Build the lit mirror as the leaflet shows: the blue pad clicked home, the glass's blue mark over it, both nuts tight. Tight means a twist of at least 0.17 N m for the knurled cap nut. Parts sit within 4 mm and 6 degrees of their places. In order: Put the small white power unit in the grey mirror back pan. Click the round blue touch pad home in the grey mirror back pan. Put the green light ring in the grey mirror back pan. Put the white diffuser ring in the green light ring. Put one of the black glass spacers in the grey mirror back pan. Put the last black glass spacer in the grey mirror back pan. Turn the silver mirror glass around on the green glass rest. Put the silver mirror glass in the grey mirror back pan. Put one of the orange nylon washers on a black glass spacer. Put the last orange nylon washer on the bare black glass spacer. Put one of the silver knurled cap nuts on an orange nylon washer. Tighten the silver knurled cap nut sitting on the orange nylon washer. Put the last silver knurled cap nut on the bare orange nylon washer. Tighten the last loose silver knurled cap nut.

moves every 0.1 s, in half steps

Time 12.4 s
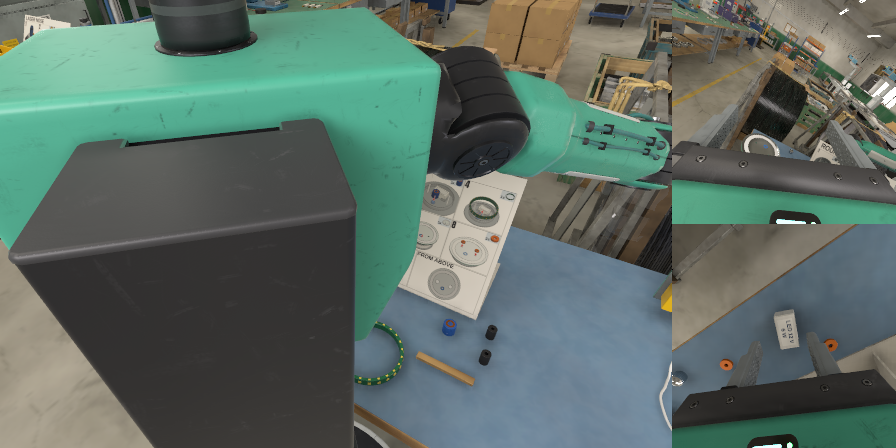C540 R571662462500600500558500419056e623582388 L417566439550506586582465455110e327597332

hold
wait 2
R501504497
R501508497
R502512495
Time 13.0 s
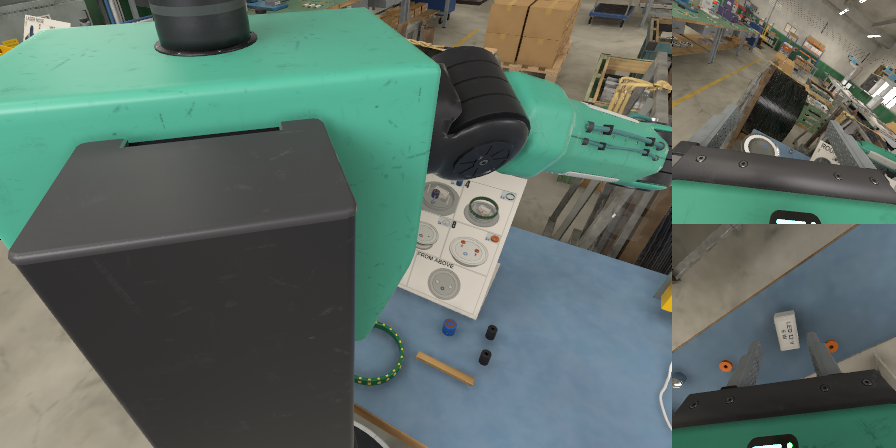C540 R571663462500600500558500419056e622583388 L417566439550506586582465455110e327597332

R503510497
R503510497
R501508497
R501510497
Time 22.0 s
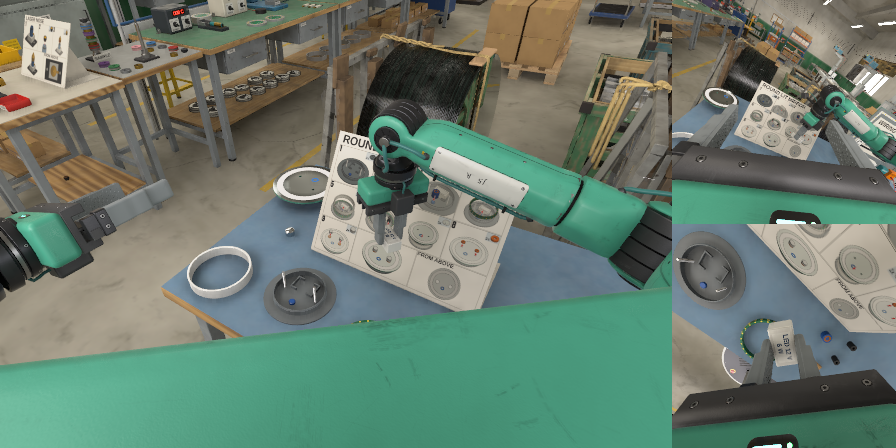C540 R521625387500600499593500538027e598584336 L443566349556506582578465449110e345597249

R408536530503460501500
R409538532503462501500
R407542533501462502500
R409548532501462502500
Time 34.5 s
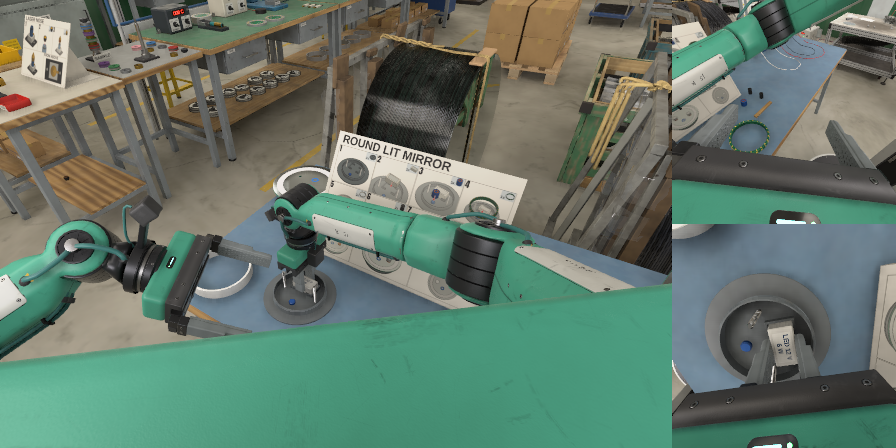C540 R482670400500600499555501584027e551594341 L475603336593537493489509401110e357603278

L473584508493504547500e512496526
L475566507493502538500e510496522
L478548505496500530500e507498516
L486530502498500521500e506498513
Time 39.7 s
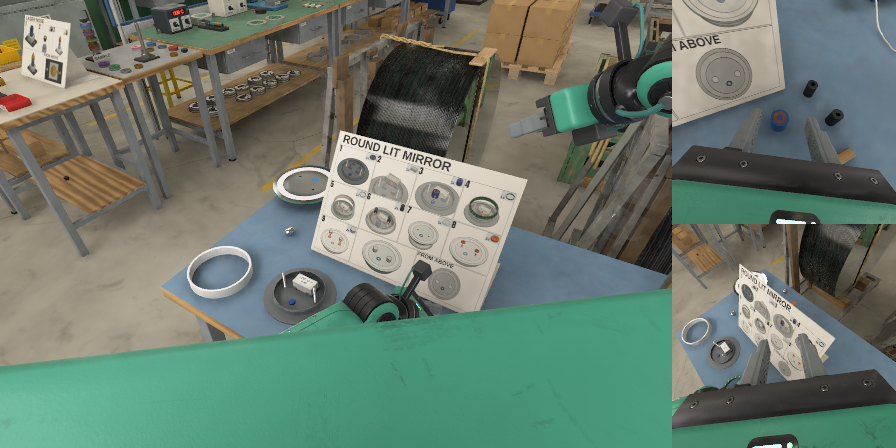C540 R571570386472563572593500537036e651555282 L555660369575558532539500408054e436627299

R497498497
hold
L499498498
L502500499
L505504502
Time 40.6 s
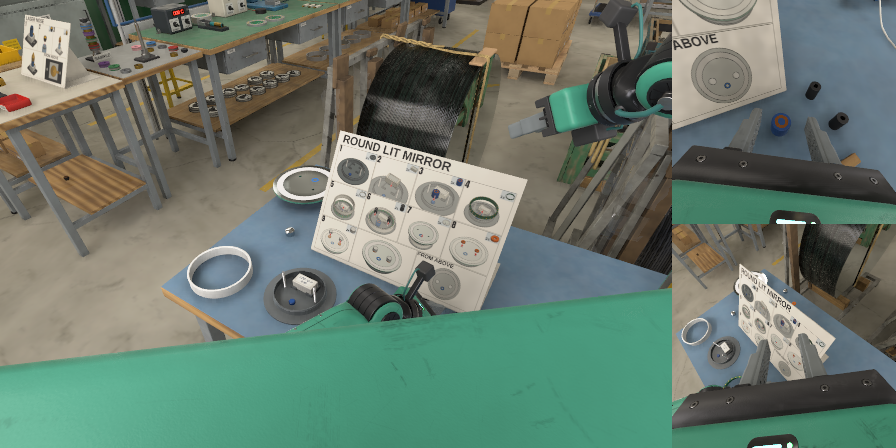C540 R571570386472563572593500537036e651555282 L557662371575558532539500408054e438627299

L506504504
L505506502
L504508500
L503508501
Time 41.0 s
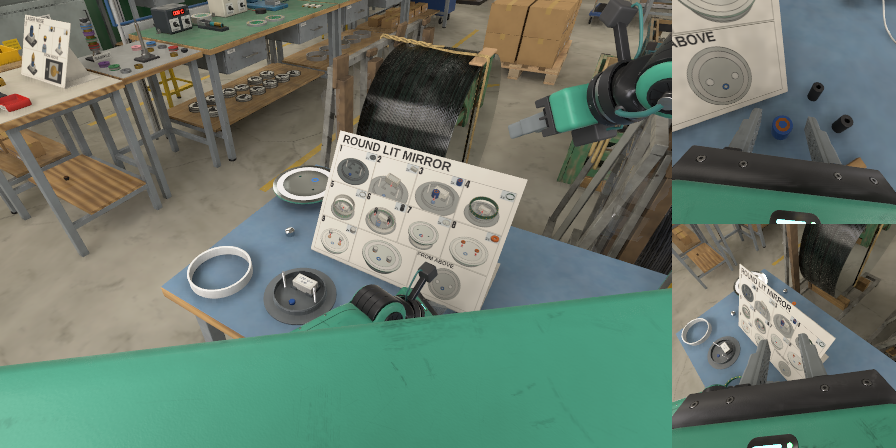C540 R571570386472563572593500537036e651555282 L558664372575558532539500408054e440626300

L503508501
L502508499
L504508498
L504508498
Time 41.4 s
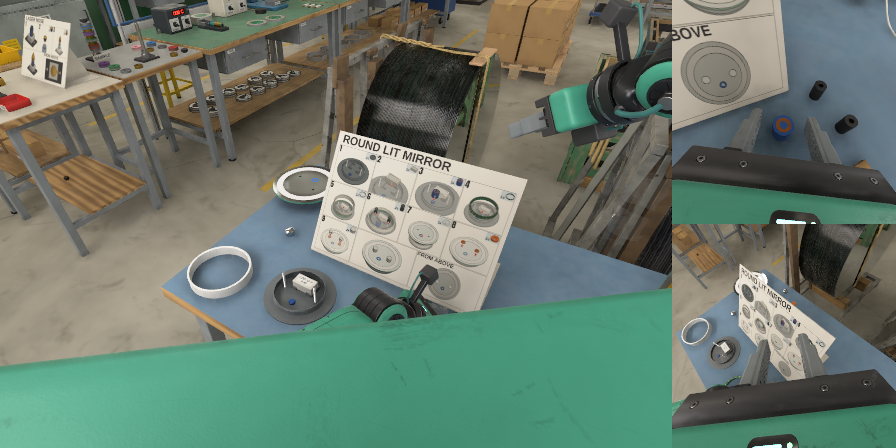C540 R571570386472563572593500537036e651555282 L560666372575558532539500408054e442626300

hold
hold
hold
hold
L499498498500500500460
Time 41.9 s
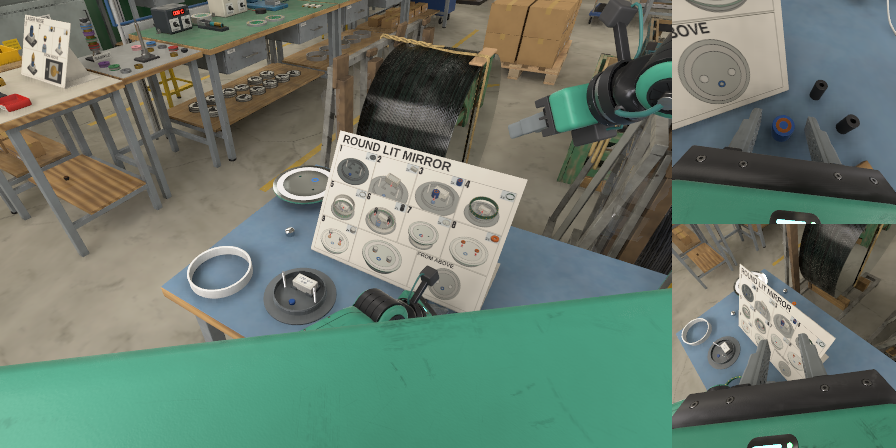C540 R571570386472563572593500537036e651555282 L560667372575558532539500408052e442626300

L499498498500500500460
L499496498500500500460
hold
hold
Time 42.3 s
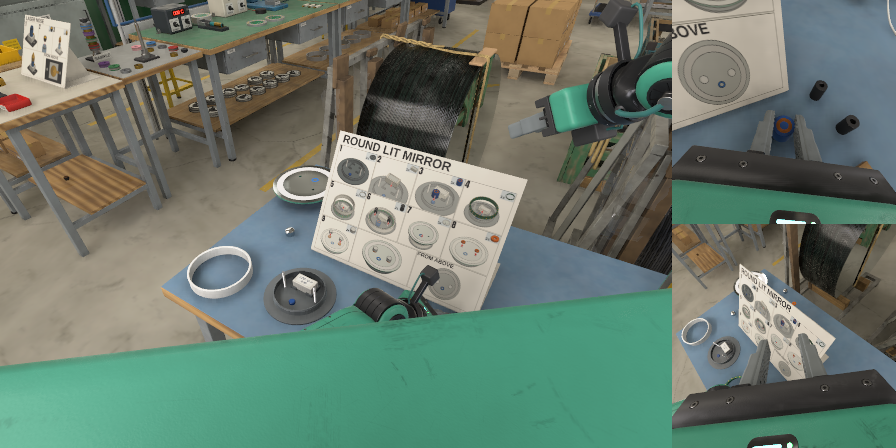C540 R571570386472563572593500537036e651555282 L560666372575558532539500408024e442626300

L497482497
L497456497
L492428501
L482406504500498500500
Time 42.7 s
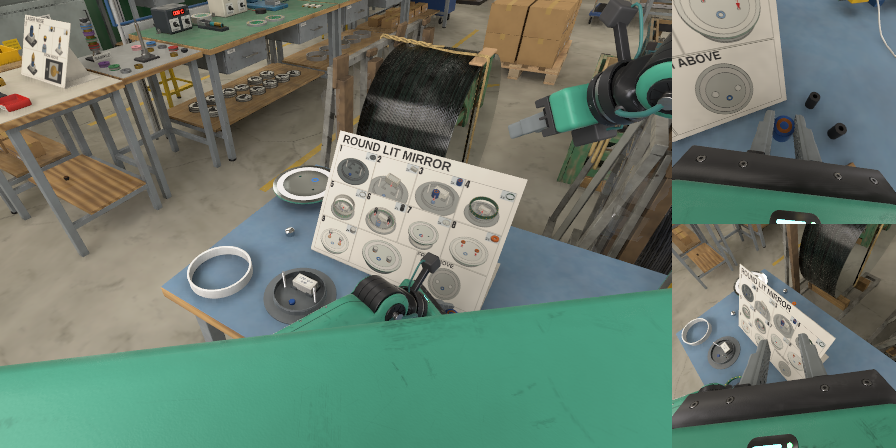C540 R571570386472563572593500537036e651555282 L559656373575558532540500408024e440625301

L458404510500496500500
L429420517500494500500
L406444520499492498500
L394462524502490499500
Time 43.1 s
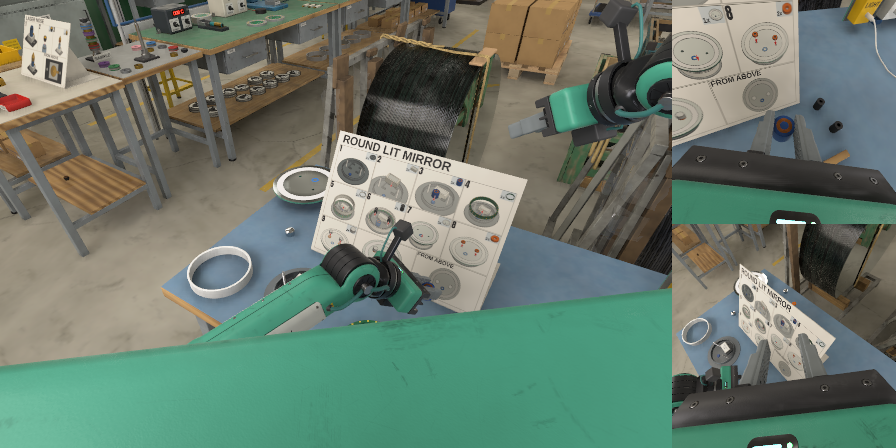C540 R571570386472563572593500537036e651555282 L546643375573558535543500410024e429624303

L391476525502490499500
L389484526500490500500
L387492527500490500500
L387496527500490500500
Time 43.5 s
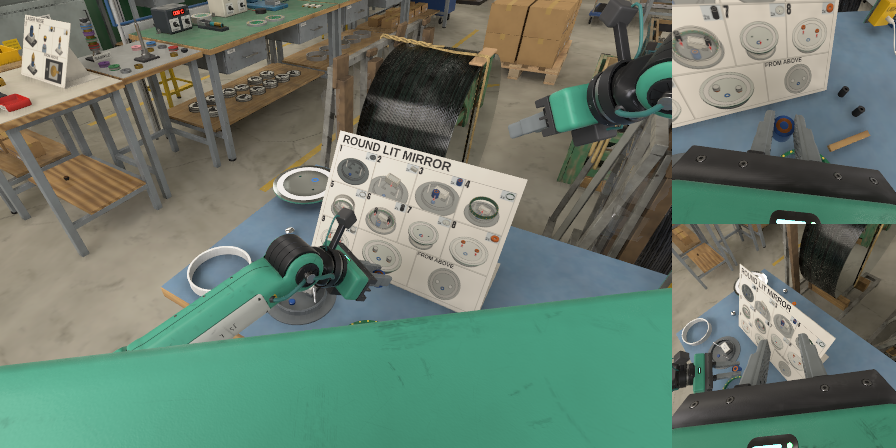C540 R571570386472563572593500537036e651555282 L520639382570558542551500414023e412623301

L386500525500490500500
L386500525500490500500
L386506525500490500500
L388512524500488500500
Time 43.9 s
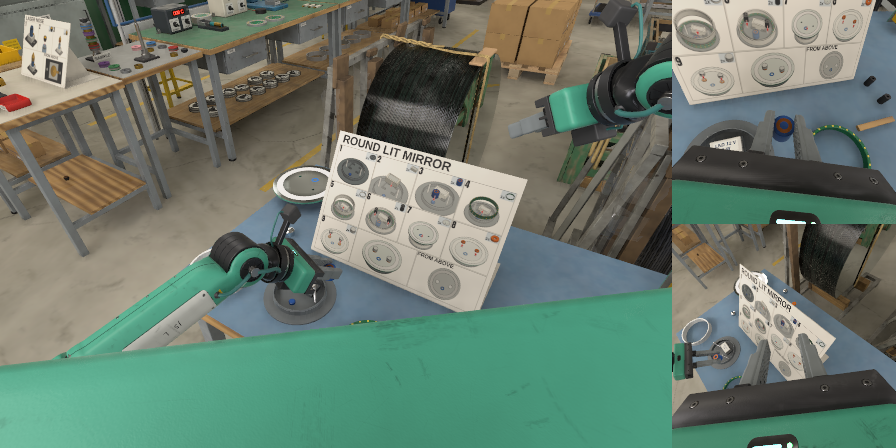C540 R571570386472563572593500537036e651555282 L497640388567558547557500418023e396621296

L398522522500490500500
L412530520500492500500
L432544515500494500500
L453558508
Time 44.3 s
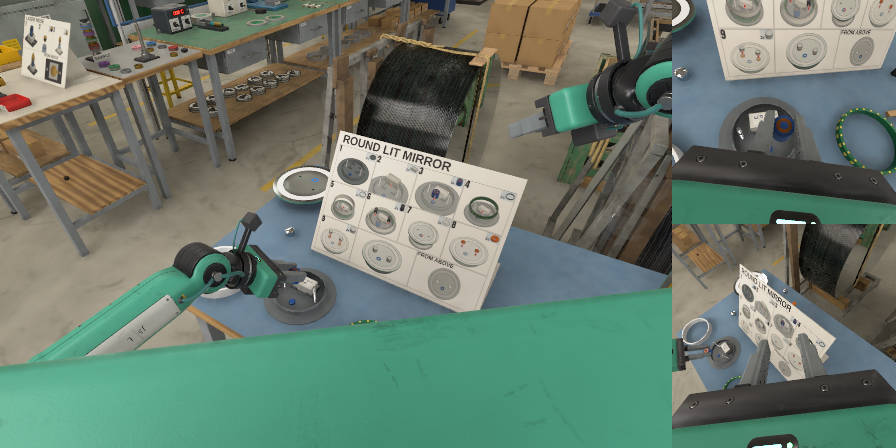C540 R571570386472563572593500537036e651555282 L480648392564558550561500421023e387620291

L472562502500498500500
L488558499
L497540499
L499518498
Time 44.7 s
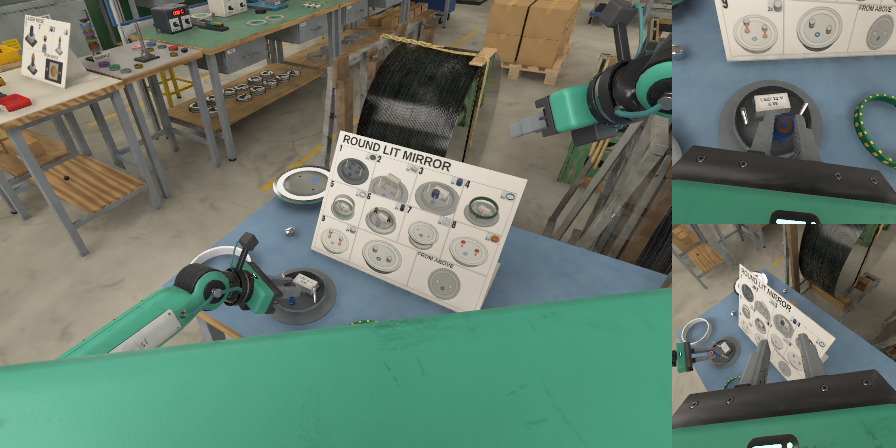C540 R571570386472563572593500537036e651555282 L478658392564558550562500421023e387622289

hold
hold
hold
L499502498
L498508501
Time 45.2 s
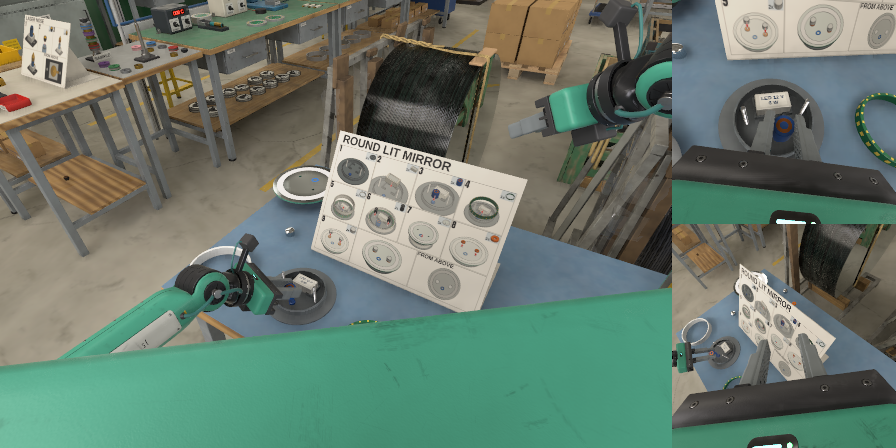C540 R571570386472563572593500537036e651555282 L478659392564558550562500421023e387622289

L498510501
L498510501
L499510498
L499510498
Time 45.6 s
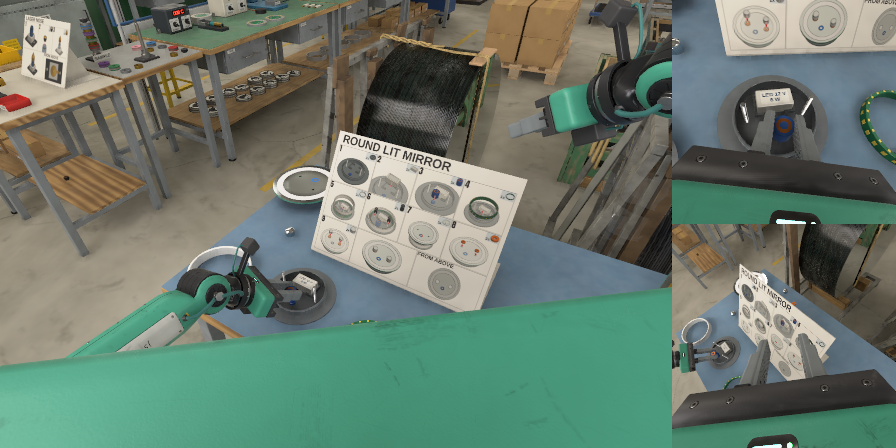C540 R571570386472563572593500537036e651555282 L478662393564558550562500421023e388623289

L499510498
L499510498
L499510498
L499508498
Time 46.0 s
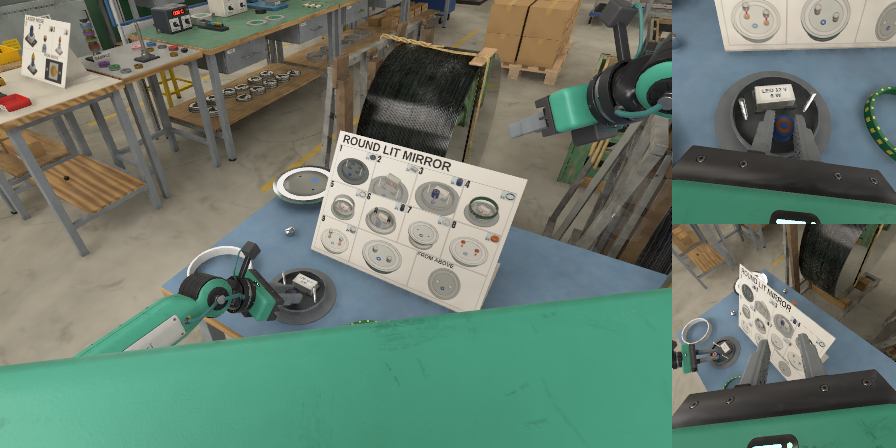C540 R571570386472563572593500537036e651555282 L478664393564558550562500421023e389623289

L499508498
L498510496
L497510497
L497508497
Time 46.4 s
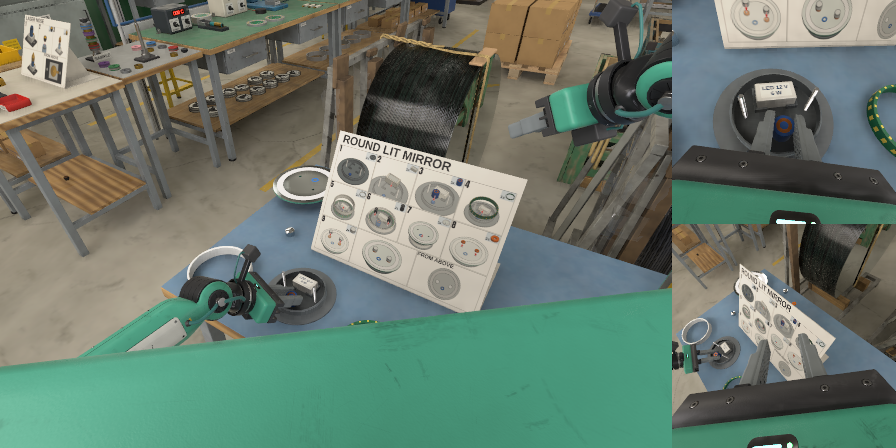C540 R571570386472563572593500537036e651555282 L478666393564557551562500422023e389624288

hold
hold
L498500496
L498494496
hold
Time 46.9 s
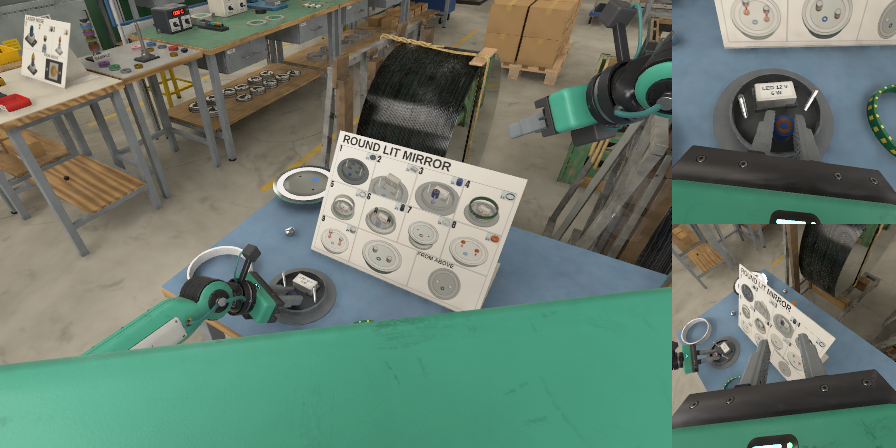C540 R571570386472563572593500537036e651555282 L478666393564558551562500422023e389624288

hold
hold
L498494496500500500514
L498494496502500499511
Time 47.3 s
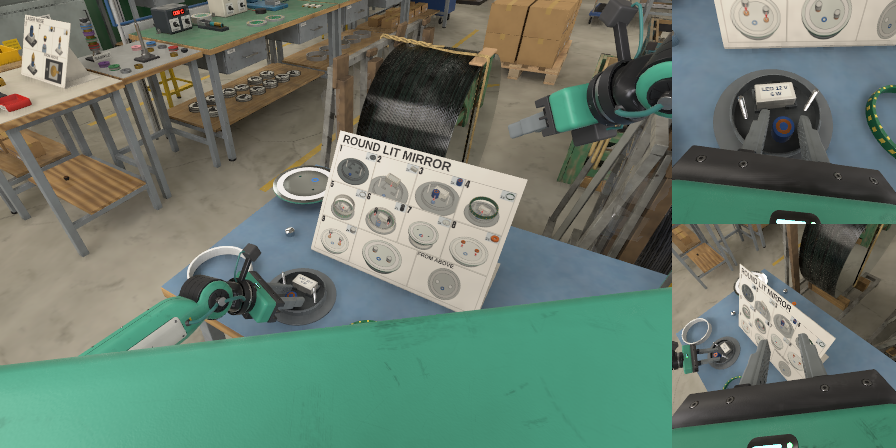C540 R571570386472563572593500537036e651555282 L478665393564558551562500422037e389624288

hold
L499498498500500500500
L499486498
L499464498
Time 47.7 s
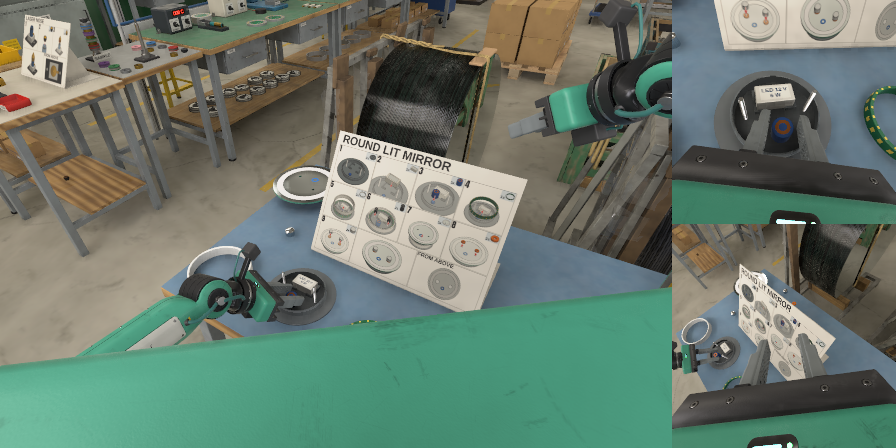C540 R571570386472563572593500537036e651555282 L478664393564558551562500422034e389624288

L499436498
L501412497
L515406484500506500503
L536416464498512501500
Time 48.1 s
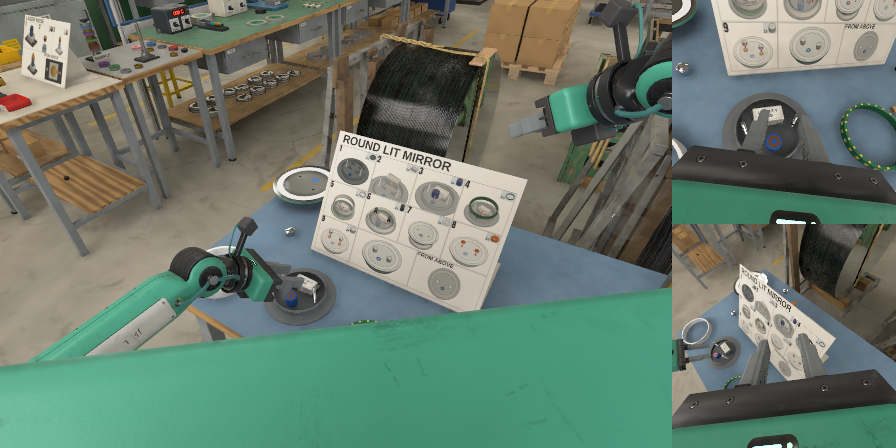C540 R571570386472563572593500537036e651555282 L479649392565558550561500421037e386620290

L557442446498518501497
L573474432499524503500
L579506432499526503500
L578530440498522501500
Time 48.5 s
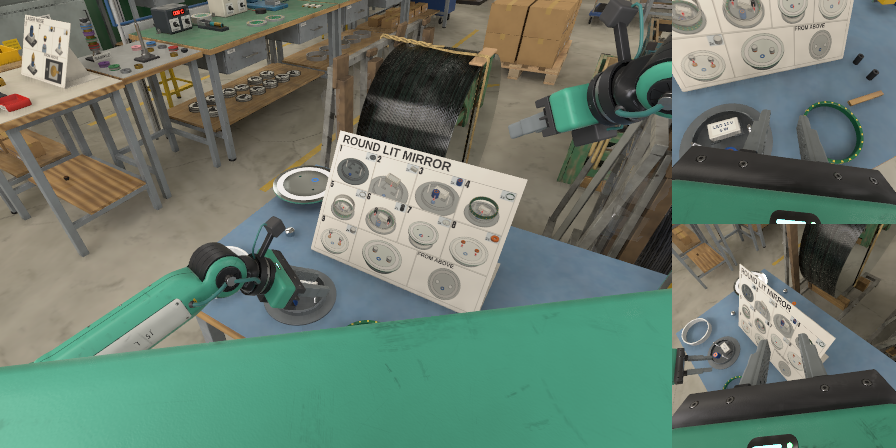C540 R571570386472563572593500537036e651555282 L495643378571560538546501411034e388620292

L570556455498518501500
L559572475498512501500
L544574491500506500500
L529560500
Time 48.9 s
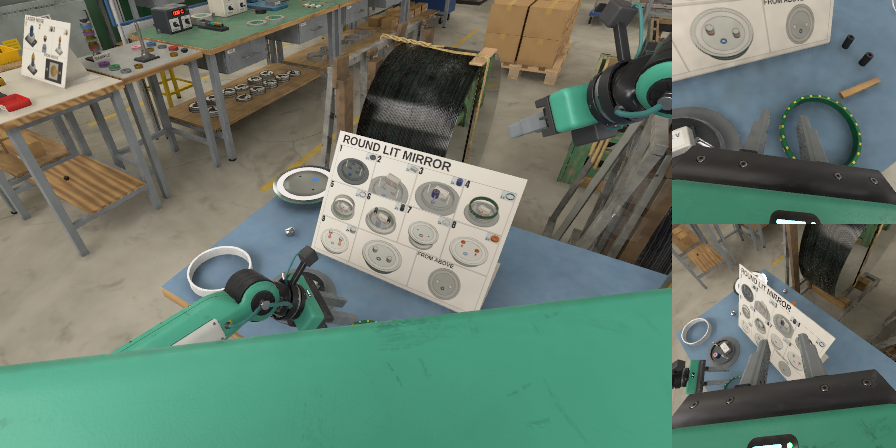C540 R571570386472563572593500536036e651555282 L506656374573560532540500408034e397624293

L514538502
L504514500500500500500
hold
hold
hold
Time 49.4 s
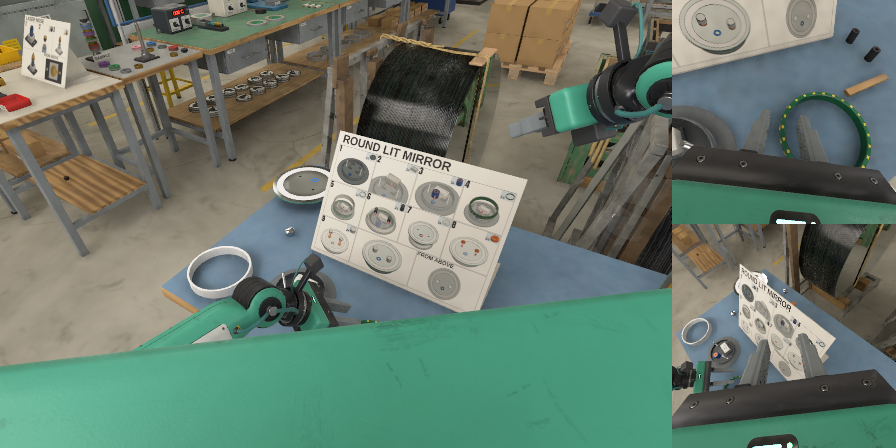C540 R571570386472563572593500537036e651555282 L508661374573560532540500408034e399626293

hold
L498498501
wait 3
L499500498
L501504497
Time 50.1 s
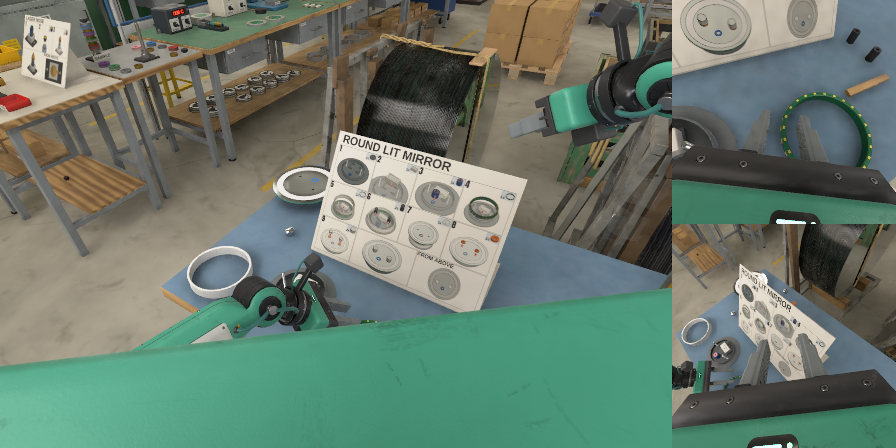C540 R571570386472563572593500537036e651555282 L508661375573560532540500408034e400625293

L504508498
L505508498
L506508499
L505508498
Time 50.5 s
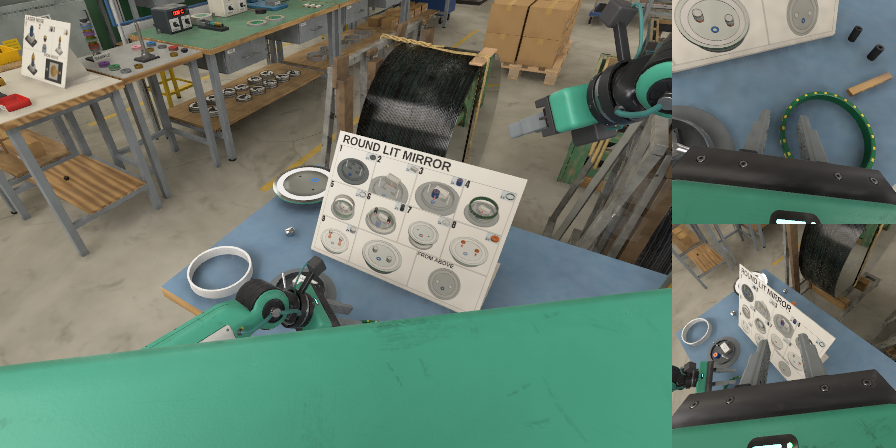C540 R571570386472563572593500537036e651555282 L509663375573560532540500408034e401626293

L505508498
L504508498
L503508501
L503508501
